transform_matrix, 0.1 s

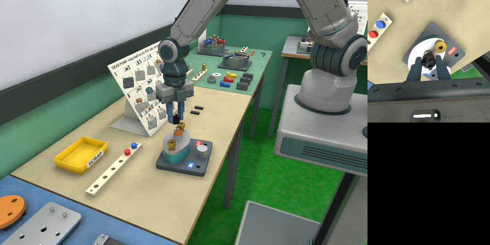R 487 195 135, 0 0 -100, -59 -81 0, 27. Base. Camera 177 831 550, 34 -78 -52, -92 -40 0
matrix: 0.810 -0.586 0.001 0.487 -0.586 -0.810 0.002 0.195 -0.001 -0.002 -1.000 0.135; gripper: 0.027
base: 0.000 0.000 0.000

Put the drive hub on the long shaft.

matrix: 0.810 -0.586 0.001 0.484 -0.586 -0.810 0.002 0.198 0.000 -0.002 -1.000 0.133; gripper: 0.019
